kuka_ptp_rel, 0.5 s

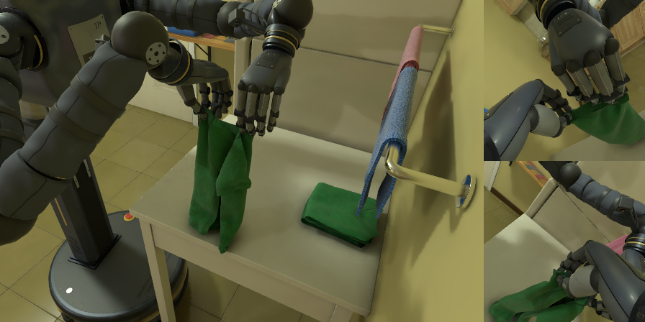R joints 57 44 -28 114 96 -86 -24, 466 -137 1100, 14 17 -98, 15 97 19, 0, tips 15 42 122, 21 56 125, 4 54 125, -12 50 122, -27 52 109. L joints 87 1 -66 59 106 -72 -41, 558 -150 1099, -2 -19 -98, 10 98 -19, 0, tips 16 -44 122, 21 -58 125, 4 -57 124, -12 -54 122, -27 -56 110. Torso joints 684. Base. Camera 699 -655 1422, -23 76 -61, 95 32 4

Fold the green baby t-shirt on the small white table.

R: PTP_REL {A1 -0.02, A2 -3.58, A3 -5.01, A4 0.19, A5 -5.95, A6 1.02, A7 2.13}
L: PTP_REL {A1 -2.23, A2 3.09, A3 -0.92, A4 2.35, A5 -1.45, A6 -0.98, A7 -1.14}
